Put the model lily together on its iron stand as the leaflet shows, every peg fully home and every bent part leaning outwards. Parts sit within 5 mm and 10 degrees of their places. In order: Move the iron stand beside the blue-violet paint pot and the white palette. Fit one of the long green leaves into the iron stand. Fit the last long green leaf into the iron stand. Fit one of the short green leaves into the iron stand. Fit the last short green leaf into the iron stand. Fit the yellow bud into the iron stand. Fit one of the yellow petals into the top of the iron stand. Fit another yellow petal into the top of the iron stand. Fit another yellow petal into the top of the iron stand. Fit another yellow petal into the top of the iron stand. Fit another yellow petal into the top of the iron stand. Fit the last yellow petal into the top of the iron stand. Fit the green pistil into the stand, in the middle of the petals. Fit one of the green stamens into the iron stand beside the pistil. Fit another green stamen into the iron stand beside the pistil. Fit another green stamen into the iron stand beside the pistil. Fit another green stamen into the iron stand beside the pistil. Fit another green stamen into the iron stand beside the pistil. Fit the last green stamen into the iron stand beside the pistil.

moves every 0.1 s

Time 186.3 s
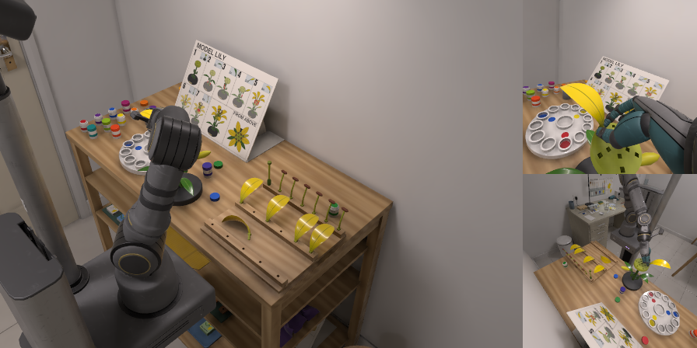C539 R424698541460586533550491586000t519535603i518552604m505529564e453628434

R501503500
R501505500
R500506500
R500506500
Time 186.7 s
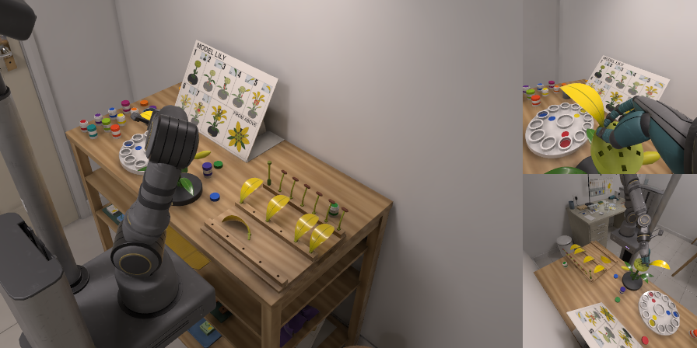C539 R424700541460586533550491586000t519535603i518552604m505529564e451628435

R501505500e492497502
R501503499e494498501
Rt501507498e496498501
R501502500t501505499
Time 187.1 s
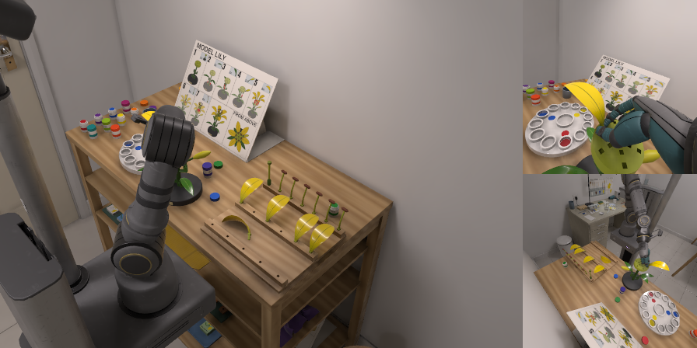C539 R424700541460586533550491586000t521536603i518553604m505529564e450627435

hold
Rt499504499
Rt498504498
Rt497504498
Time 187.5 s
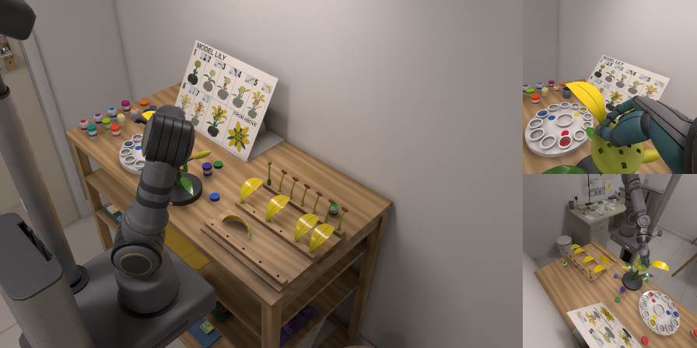C539 R424700541460586533550490586000t522536603i518553604m505529564e449627435

R501500501t496502499
hold
R501500500t496502500
Ri500494498
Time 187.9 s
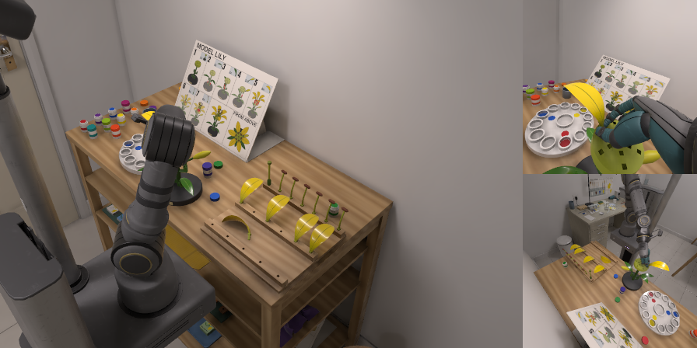C539 R424700541460586533550491586000t521535603i518552604m505529564e450627435

Rt496503499
Rt496502499
Ri499494498
hold
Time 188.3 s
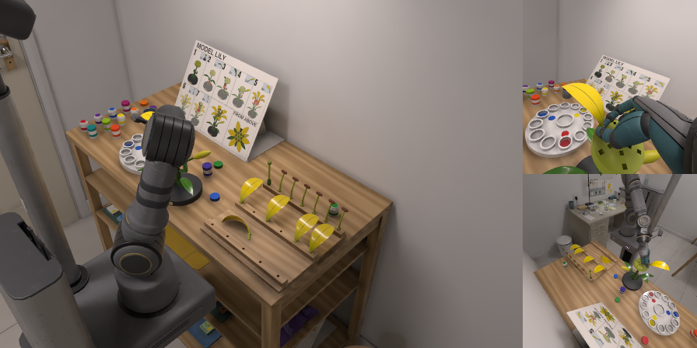C539 R424700541460586533550491586000t521535603i519552604m505529564e450627435

hold
Rt497502500
hold
hold
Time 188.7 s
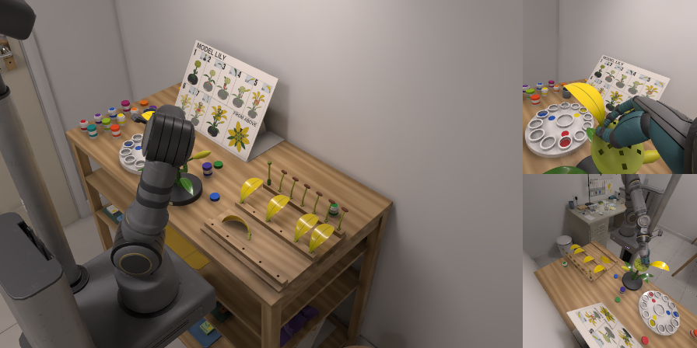C539 R424700541460586533550491586000t521535603i518552604m505529564e450627435

R501500500
hold
hold
Rt498502499
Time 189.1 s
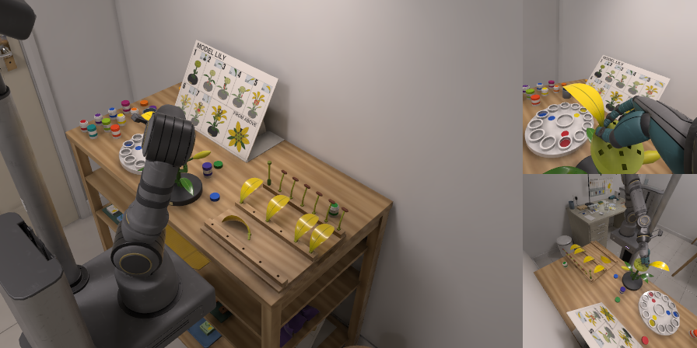C539 R424700541460586533550491586000t521535603i518552604m505529564e450627435

hold
R501500499
hold
Rt499502500
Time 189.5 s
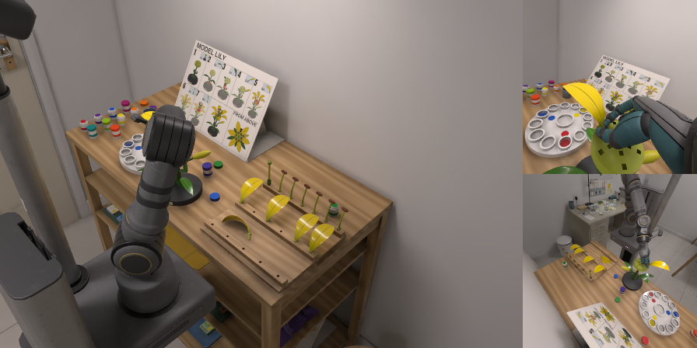C539 R424700541460586533550491586000t520534603i518552604m505529564e450627435

Ri500495499
Rt502496500i500503500
Rt503498499i499503500
Rt504498499i499503500
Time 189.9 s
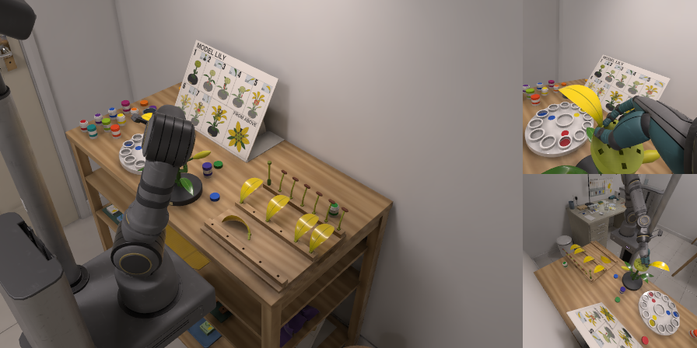C539 R424700541460586532550491586000t523532603i518554604m505529564e450627435

Rt501497500i499503500
Rt497494501i500503500
Rt495492502i500505501
Rt496492502
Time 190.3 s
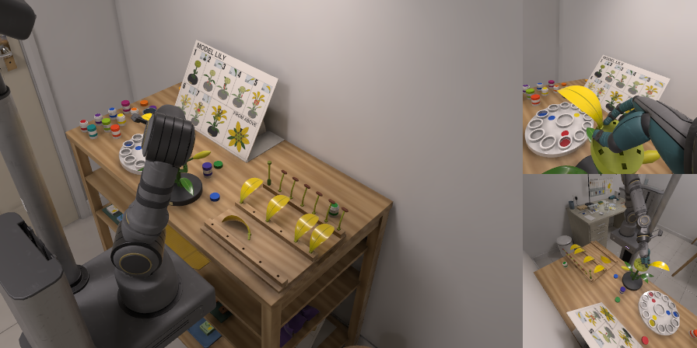C539 R424700541460586533550491586003t522528604i518559605m505529564e450627435

Rt494491501
Rt493491501
Rt493491501
Rt493491501
Rt494490501
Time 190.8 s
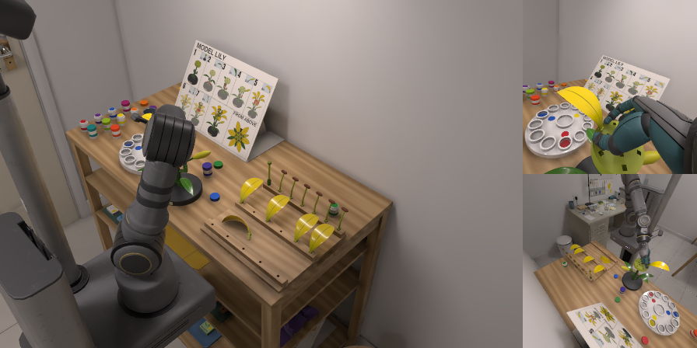C539 R424700542460586533550491586007t520525603i518560605m505529564e450627435

hold
Rt495490502
Rt496493502
R501501500t496496502
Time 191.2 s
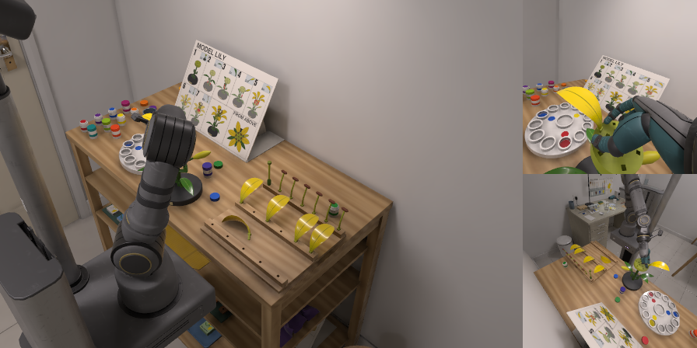C539 R424700541460586533550491586010t520522604i518560605m505529564e450627435

R501498499t497496501
R500497501
R497497503t497495501
R496498504t498496501
